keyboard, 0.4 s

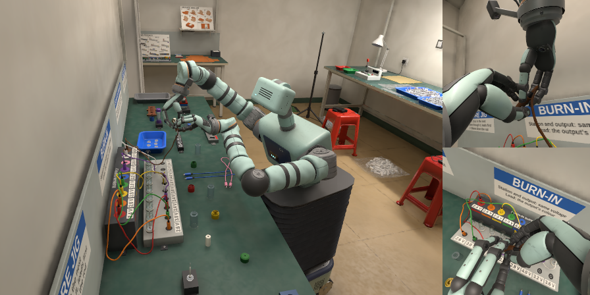R -146 428 1021, 33 87 -37, -94 29 -16, 6, tips 13 30 104, 20 49 105, 6 46 105. L -135 433 1012, -93 33 -16, 18 79 59, 21, tips 12 -22 105, 20 -56 106, 5 -56 106. Base. Camera 747, 2 45 89, 100 -5 0

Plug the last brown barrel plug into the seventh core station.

R> a2 f5 w3 i1 q2 j2 x6 L> d28 r9 w1 l1
